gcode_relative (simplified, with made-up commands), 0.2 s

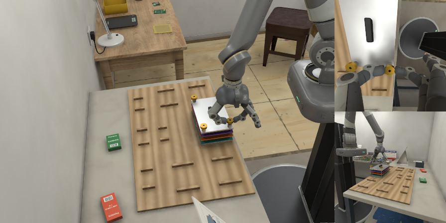R 399 92 110, 0 0 -100, -99 -14 0, 21, tips 0 -25 157, 30 94 176, 0 20 160, -30 96 176. Base. Camera 560 1025 966, 6 -76 -65, -100 -2 -7

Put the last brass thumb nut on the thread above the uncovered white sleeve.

G91 G1 X0.0 Y-0.2 Z-3.9 A0.1 B0.0 C-0.1 S6.6
